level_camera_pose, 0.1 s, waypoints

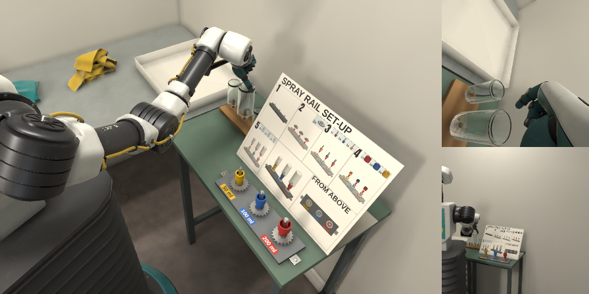R 84 669 931, 41 91 9, -22 0 97, 49, tips 15 3 124, 15 91 126, 7 43 74, -10 40 66, -21 40 59. Base. Camera 1631, 0 72 69, 100 0 0
R521667483541591509478500597049t500500500i500500500m500500500r500500500l500500500 B500500500

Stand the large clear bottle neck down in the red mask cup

R521672483541591509479499598049i500500499m499500499r500500499 B500501500
